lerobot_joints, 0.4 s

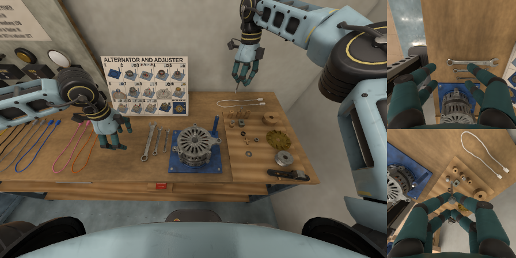R joints 111 13 -120 41 -61 99 -105, 593 -197 254, -13 -11 -99, 61 -79 1, 1, tips 19 -8 130, 19 10 130, -19 4 131, -19 -8 130. L joints 108 73 -108 128 -86 86 54, 379 260 164, 0 0 -100, 100 0 0, 55, tips 19 35 132, 19 -36 131, -19 -35 131, -19 35 131. Torso joints 739. Base. Head 0 54. Camera 127 1 577, 58 0 -81, 0 -100 0
{"right_j1.pos": 110.8, "right_j2.pos": 12.6, "right_j3.pos": -120.0, "right_j4.pos": 41.3, "right_j5.pos": -60.8, "right_j6.pos": 99.0, "right_j7.pos": -104.6, "right_grip.pos": 1, "right_thumb_x.pos": 18.5, "right_thumb_y.pos": -7.7, "right_thumb_z.pos": 130.3, "right_index_x.pos": 18.6, "right_index_y.pos": 10.0, "right_index_z.pos": 130.5, "right_middle_x.pos": -18.6, "right_middle_y.pos": 4.5, "right_middle_z.pos": 130.8, "right_ring_x.pos": -18.6, "right_ring_y.pos": -7.6, "right_ring_z.pos": 130.4, "left_j1.pos": 108.4, "left_j2.pos": 72.6, "left_j3.pos": -107.5, "left_j4.pos": 128.1, "left_j5.pos": -86.1, "left_j6.pos": 86.5, "left_j7.pos": 54.3, "left_grip.pos": 49, "left_thumb_x.pos": 18.7, "left_thumb_y.pos": 35.5, "left_thumb_z.pos": 131.5, "left_index_x.pos": 18.6, "left_index_y.pos": -35.6, "left_index_z.pos": 131.3, "left_middle_x.pos": -18.6, "left_middle_y.pos": -35.2, "left_middle_z.pos": 131.1, "left_ring_x.pos": -18.6, "left_ring_y.pos": 34.6, "left_ring_z.pos": 131.1, "t1.pos": 738.7, "forward.pos": 0.0, "left.pos": 0.0, "turn_left.pos": 0.0, "pan.pos": 0.1, "tilt.pos": 54.4}

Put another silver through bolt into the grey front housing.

{"right_j1.pos": 114.5, "right_j2.pos": 14.5, "right_j3.pos": -117.6, "right_j4.pos": 56.6, "right_j5.pos": -63.1, "right_j6.pos": 95.8, "right_j7.pos": -112.6, "right_grip.pos": 0, "right_thumb_x.pos": 18.5, "right_thumb_y.pos": -3.7, "right_thumb_z.pos": 129.1, "right_index_x.pos": 18.6, "right_index_y.pos": 3.4, "right_index_z.pos": 127.9, "right_middle_x.pos": -18.6, "right_middle_y.pos": -2.9, "right_middle_z.pos": 127.6, "right_ring_x.pos": -18.6, "right_ring_y.pos": -1.4, "right_ring_z.pos": 127.8, "left_j1.pos": 108.4, "left_j2.pos": 72.7, "left_j3.pos": -107.5, "left_j4.pos": 128.1, "left_j5.pos": -86.1, "left_j6.pos": 86.4, "left_j7.pos": 54.2, "left_grip.pos": 49, "left_thumb_x.pos": 18.7, "left_thumb_y.pos": 36.1, "left_thumb_z.pos": 131.4, "left_index_x.pos": 18.6, "left_index_y.pos": -35.5, "left_index_z.pos": 131.4, "left_middle_x.pos": -18.6, "left_middle_y.pos": -35.1, "left_middle_z.pos": 131.3, "left_ring_x.pos": -18.6, "left_ring_y.pos": 34.3, "left_ring_z.pos": 131.2, "t1.pos": 738.7, "forward.pos": -0.1, "left.pos": 0.1, "turn_left.pos": 0.0, "pan.pos": 0.0, "tilt.pos": 54.4}
